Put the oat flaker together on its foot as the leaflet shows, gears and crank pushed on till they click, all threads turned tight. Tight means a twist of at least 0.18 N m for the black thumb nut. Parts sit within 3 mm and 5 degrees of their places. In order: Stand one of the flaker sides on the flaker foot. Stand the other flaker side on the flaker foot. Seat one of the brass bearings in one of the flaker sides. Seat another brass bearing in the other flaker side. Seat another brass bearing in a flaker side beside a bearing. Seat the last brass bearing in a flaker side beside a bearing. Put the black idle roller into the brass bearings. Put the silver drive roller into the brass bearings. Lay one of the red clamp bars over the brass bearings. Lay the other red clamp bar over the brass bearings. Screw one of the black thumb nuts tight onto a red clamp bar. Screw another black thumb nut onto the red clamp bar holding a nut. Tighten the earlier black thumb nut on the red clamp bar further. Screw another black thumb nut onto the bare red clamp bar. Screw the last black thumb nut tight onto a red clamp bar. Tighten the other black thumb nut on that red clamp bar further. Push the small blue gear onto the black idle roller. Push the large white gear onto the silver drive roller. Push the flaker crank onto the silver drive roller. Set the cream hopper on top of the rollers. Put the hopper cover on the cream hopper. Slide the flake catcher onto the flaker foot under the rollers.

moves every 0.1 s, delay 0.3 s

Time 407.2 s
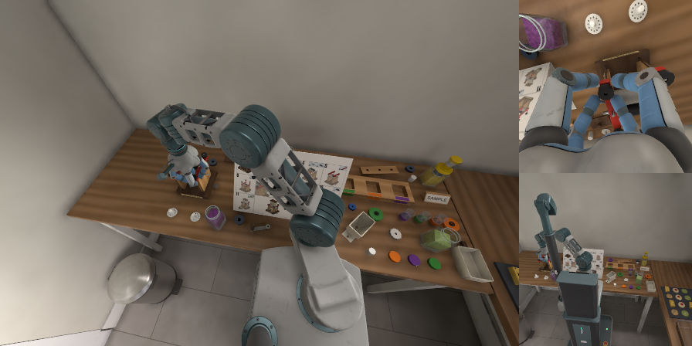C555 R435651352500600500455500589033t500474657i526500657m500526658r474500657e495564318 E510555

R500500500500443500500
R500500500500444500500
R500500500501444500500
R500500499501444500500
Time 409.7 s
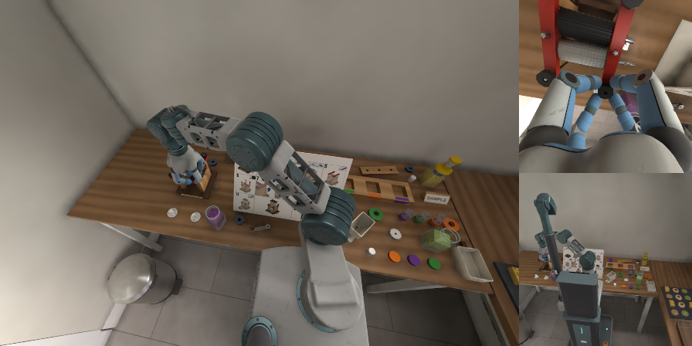C555 R435651352500600500575500434022t500479658i522500657m500520658r479500658e497570320 E510555

Rt500509495i489500494m500487493r513500494
R500500500500503500500t500509495i488500494m500486493r513500494
R500500500500509500500i488500494m500486493
R500500500500527500500t500509496
R500500500500545500500
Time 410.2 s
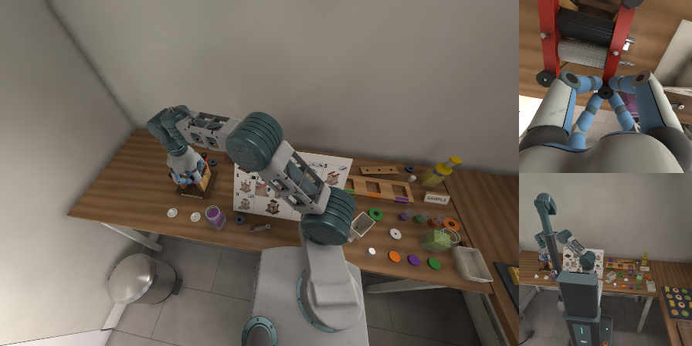C555 R435651352500600500575500434019t500480657i520500657m500519657r481500657e497570320 E510555

R501499500500554500500
R501499500500556500500
R501500499500557500500
R501500499500557500500
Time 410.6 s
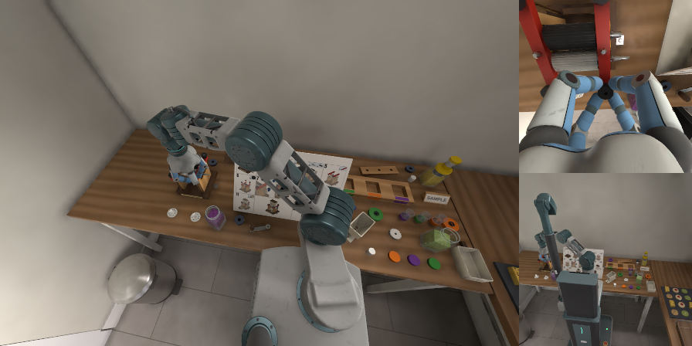C555 R435651352500600500546500411019t500480657i520500656m500518657r482500657e497569320 E510555

R501499499500556500500e500501500
R501499499500556500500
R501499499500556500500
R501499499499556499500
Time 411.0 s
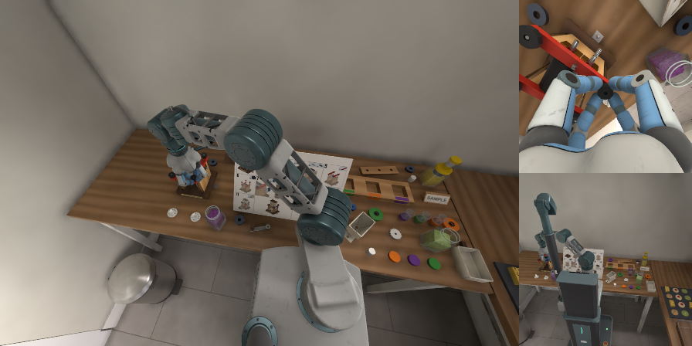C555 R435651352499600500465500406019t500480657i520500656m500518657r481500657e497567319 E510555

R501499499499556500500
R501499499500556500500
R501499498500557500500
R500499498499557500500
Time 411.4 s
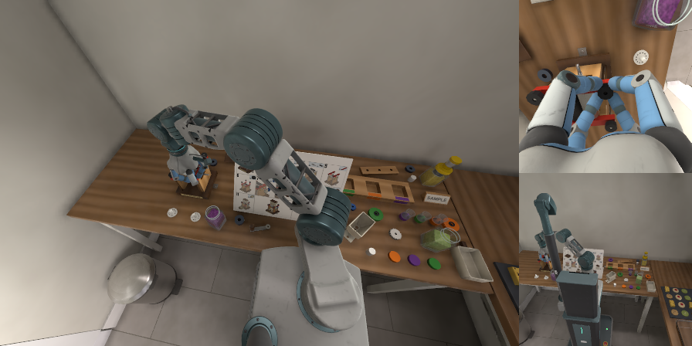C555 R435651352500600500407500462019t500480657i520500656m500518657r481500657e497567319 E510555

R500499498499556500500
R500499498500556500500
R500499498500556500500
R500499499500556500500
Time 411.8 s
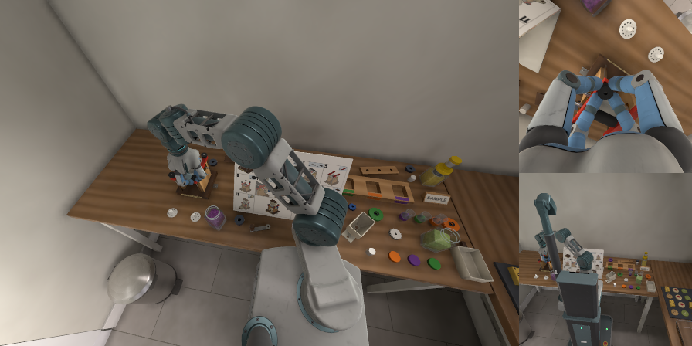C555 R435651352500600500410500544019t500481657i520500656m500519657r481500657e496566319 E510555

R500499499500556500500
R500499499500556500500
R500499499500556501500
R500499499500556501500e500499500
